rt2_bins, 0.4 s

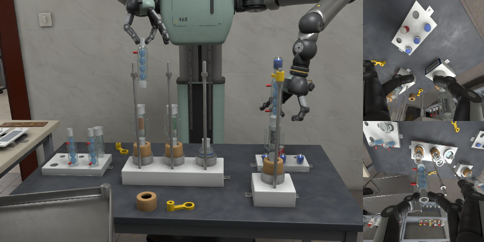R 519 -150 476, 33 6 -94, -20 98 0, 12, tips 0 -15 144, 23 77 145, 0 14 146, -23 78 145. L 487 322 203, 14 -20 -97, 79 61 -2, 35, tips 0 27 129, 23 -100 131, 0 -25 130, -23 -102 129. Base. Camera 1784 105 611, -95 -10 -31, -10 99 -3

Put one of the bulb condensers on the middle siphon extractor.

0 130 183 121 129 127 106 255 128 128 128 128 128 128 128 128 128 128 128 128 128 128 128 128 128 128 184 128 128 128 128 128 128 128 128 128 128 128 128 128 128 128
